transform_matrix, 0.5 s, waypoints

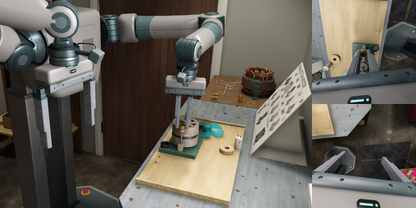R 457 -376 263, 0 0 -100, 0 -100 0, 128. L 542 53 132, 0 0 -100, -90 -43 0, 22. Base. Camera 994 -867 635, -48 79 -39, 84 53 4
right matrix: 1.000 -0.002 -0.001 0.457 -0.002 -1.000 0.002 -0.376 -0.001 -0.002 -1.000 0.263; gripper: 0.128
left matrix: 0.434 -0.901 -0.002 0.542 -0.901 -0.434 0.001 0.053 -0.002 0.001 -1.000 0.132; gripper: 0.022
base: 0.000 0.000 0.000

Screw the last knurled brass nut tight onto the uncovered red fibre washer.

left matrix: 0.331 -0.944 -0.003 0.542 -0.944 -0.331 0.002 0.054 -0.003 0.002 -1.000 0.133; gripper: 0.000
